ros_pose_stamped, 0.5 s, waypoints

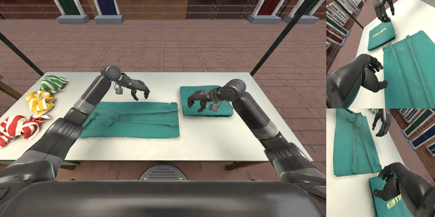R 425 -177 940, 0 0 -100, 65 76 0, 38, tips 15 20 124, 21 73 125, 4 73 125, -13 73 122, -28 76 109. L 508 133 930, 1 -1 -100, -32 95 -1, 37, tips 15 -21 124, 21 -73 126, 4 -73 126, -13 -74 121, -28 -75 109. Base. Head 0 54. Camera 69 0 1433, 58 0 -81, 0 -100 0
right_pose: {position: {x: 0.4246, y: -0.1773, z: 0.9402}, orientation: {x: 0.349, y: 0.937, z: -0.001, w: 0.000}}
right_gripper: {position: 0.0379}
right_thumb: {thumb_x: 0.0151, thumb_y: 0.0202, thumb_z: 0.1244}
right_index: {index_x: 0.0210, index_y: 0.0732, index_z: 0.1253}
right_middle: {middle_x: 0.0041, middle_y: 0.0730, middle_z: 0.1249}
right_ring: {ring_x: -0.0127, ring_y: 0.0735, ring_z: 0.1218}
right_little: {little_x: -0.0276, little_y: 0.0759, little_z: 0.1094}
left_pose: {position: {x: 0.5084, y: 0.1329, z: 0.9302}, orientation: {x: -0.162, y: 0.987, z: -0.004, w: 0.002}}
left_gripper: {position: 0.0374}
left_thumb: {thumb_x: 0.0152, thumb_y: -0.0206, thumb_z: 0.1243}
left_index: {index_x: 0.0207, index_y: -0.0729, index_z: 0.1258}
left_middle: {middle_x: 0.0037, middle_y: -0.0730, middle_z: 0.1255}
left_ring: {ring_x: -0.0127, ring_y: -0.0736, ring_z: 0.1214}
left_little: {little_x: -0.0278, little_y: -0.0753, little_z: 0.1093}
base: {forward: 0.0000, left: 0.0000, turn_left: 0.000}
head: {pan: 0.001, tilt: 0.942}

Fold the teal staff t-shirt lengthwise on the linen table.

right_pose: {position: {x: 0.3549, y: -0.0948, z: 0.8692}, orientation: {x: 0.078, y: 0.997, z: 0.002, w: -0.001}}
right_gripper: {position: 0.0380}
right_thumb: {thumb_x: 0.0153, thumb_y: 0.0200, thumb_z: 0.1244}
right_index: {index_x: 0.0210, index_y: 0.0733, index_z: 0.1252}
right_middle: {middle_x: 0.0041, middle_y: 0.0731, middle_z: 0.1249}
right_little: {little_x: -0.0277, little_y: 0.0760, little_z: 0.1094}
left_pose: {position: {x: 0.5209, y: -0.0608, z: 0.8677}, orientation: {x: -0.051, y: 0.999, z: 0.002, w: 0.002}}
left_gripper: {position: 0.0376}
left_thumb: {thumb_x: 0.0153, thumb_y: -0.0203, thumb_z: 0.1244}
left_index: {index_x: 0.0207, index_y: -0.0728, index_z: 0.1258}
left_middle: {middle_x: 0.0044, middle_y: -0.0722, middle_z: 0.1247}
left_ring: {ring_x: -0.0126, ring_y: -0.0737, ring_z: 0.1213}
left_little: {little_x: -0.0272, little_y: -0.0748, little_z: 0.1096}
base: {forward: -0.0001, left: 0.0001, turn_left: 0.000}
head: {pan: -0.001, tilt: 0.941}
